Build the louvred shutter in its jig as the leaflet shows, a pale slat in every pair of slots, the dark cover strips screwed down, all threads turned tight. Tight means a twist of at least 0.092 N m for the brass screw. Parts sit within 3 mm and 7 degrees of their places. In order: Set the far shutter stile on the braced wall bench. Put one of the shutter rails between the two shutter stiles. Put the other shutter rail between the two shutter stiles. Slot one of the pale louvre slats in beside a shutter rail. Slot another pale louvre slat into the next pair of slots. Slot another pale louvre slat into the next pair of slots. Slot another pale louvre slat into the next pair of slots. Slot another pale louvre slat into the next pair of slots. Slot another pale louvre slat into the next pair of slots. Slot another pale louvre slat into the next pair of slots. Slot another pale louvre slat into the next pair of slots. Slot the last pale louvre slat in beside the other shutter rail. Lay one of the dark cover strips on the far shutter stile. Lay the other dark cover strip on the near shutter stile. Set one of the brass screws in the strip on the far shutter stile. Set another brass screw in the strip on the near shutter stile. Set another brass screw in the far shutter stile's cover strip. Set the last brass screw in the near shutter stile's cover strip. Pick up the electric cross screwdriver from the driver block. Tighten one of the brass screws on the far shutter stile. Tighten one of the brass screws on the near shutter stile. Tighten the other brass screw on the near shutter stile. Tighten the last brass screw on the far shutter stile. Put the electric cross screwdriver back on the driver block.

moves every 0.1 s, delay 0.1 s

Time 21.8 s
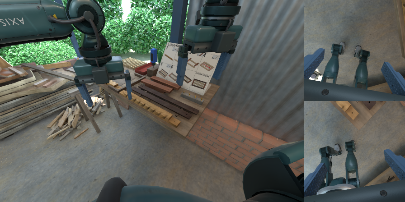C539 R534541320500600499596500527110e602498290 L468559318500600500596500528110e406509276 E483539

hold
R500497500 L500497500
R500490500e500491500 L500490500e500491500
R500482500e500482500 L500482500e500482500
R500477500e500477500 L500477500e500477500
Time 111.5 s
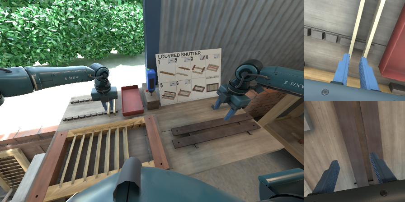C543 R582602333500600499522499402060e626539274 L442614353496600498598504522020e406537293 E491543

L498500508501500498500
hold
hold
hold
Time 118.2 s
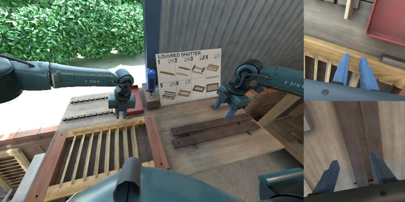C543 R582602333500600499522499402060e626539274 L461612338481598495596520521020e416532297 E491543

L468509549503501487500
L478508535502500491500
L489504519502500495500
L498500508
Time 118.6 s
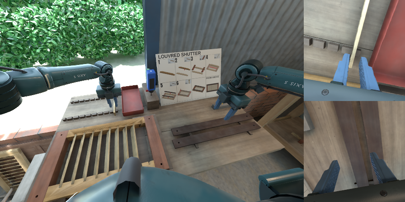C543 R582602333500600499522499402060e627539274 L447614358498600498598502522020e412540296 E491543

hold
L501500500
hold
hold
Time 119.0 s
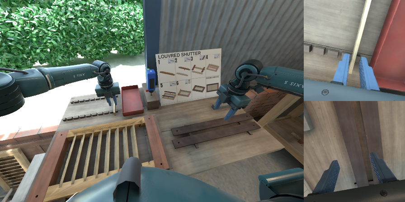C543 R582602333500600499522499402060e626539274 L447614360500600499598500521020e412540296 E491543

L500507500
L500514500e504503503
L501518500e505506502
L501515501500500500480
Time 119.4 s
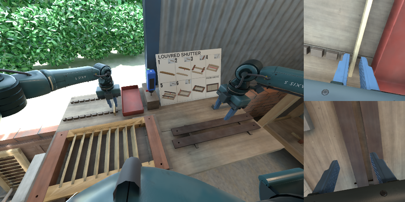C543 R582602333500600499522499402060e626539274 L447618360500600499598500521020e413541297 E491543

L500510500
hold
hold
L500499500
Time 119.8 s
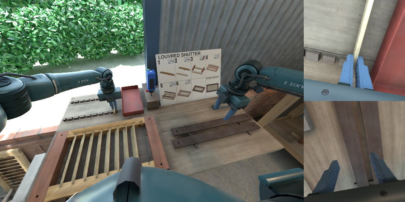C543 R582602333500600499522499402060e626539274 L447622360500600499598500521006e414544297 E491543

L500494500
L500486500
L502475498
L506470493499500501500
